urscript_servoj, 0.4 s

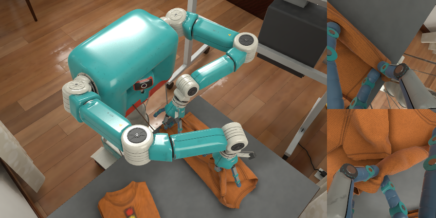R joints 100 28 -80 60 -82 92 -32, 569 -86 873, -1 -5 -100, -11 -99 5, 0, tips 0 -14 121, 85 0 117, 0 -1 123, -75 0 122. L joints 93 32 -80 123 -97 55 11, 289 -57 828, -8 -46 -88, -16 -87 47, 0, tips 0 1 122, 75 0 122, 0 -12 122, -76 0 122. Torso joints 311. Base. Camera 703 -545 1841, -39 44 -81, 75 66 0
servoj([1.7515, 0.4837, -1.3892, 1.0457, -1.4294, 1.6001, -0.5512]) # right
rq_move(255) # right
set_thumb([0.000, -0.014, 0.121]) # right
set_index([0.085, 0.000, 0.117]) # right
set_middle([0.000, -0.001, 0.123]) # right
set_ring([-0.075, 0.000, 0.122]) # right
servoj([1.6246, 0.5640, -1.3956, 2.1419, -1.7016, 0.9678, 0.1942]) # left
rq_move(255) # left
set_thumb([0.000, 0.001, 0.122]) # left
set_index([0.075, 0.000, 0.122]) # left
set_middle([0.000, -0.012, 0.122]) # left
set_ring([-0.076, 0.000, 0.122]) # left
set_torso([0.311])
set_base([0.000, 0.000, 0.0000])

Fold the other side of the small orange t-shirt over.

servoj([1.7572, 0.3501, -1.4146, 0.8862, -1.4488, 1.5987, -0.5484]) # right
set_thumb([0.000, -0.001, 0.115]) # right
set_index([0.086, 0.000, 0.117]) # right
set_middle([0.000, -0.021, 0.106]) # right
set_ring([-0.076, 0.000, 0.122]) # right
servoj([1.5510, 0.6387, -1.3977, 2.1939, -1.7554, 0.8999, 0.1609]) # left
set_thumb([0.000, -0.013, 0.113]) # left
set_middle([0.000, 0.010, 0.109]) # left
